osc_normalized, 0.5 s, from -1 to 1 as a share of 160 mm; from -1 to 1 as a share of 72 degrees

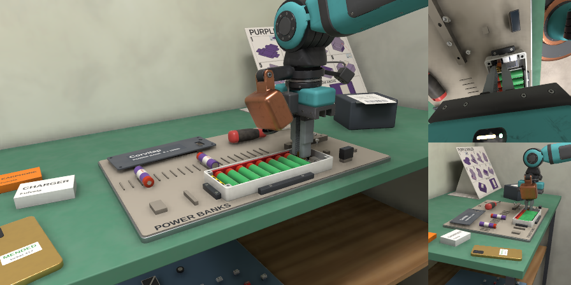R 450 -5 888, 0 0 -100, -100 5 0, 10. Camera 25 431 1106, 82 -47 -32, -51 -86 -5

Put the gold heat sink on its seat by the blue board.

[-0.003, 0.001, -0.081, 0.000, 0.000, 0.000, 0.99]
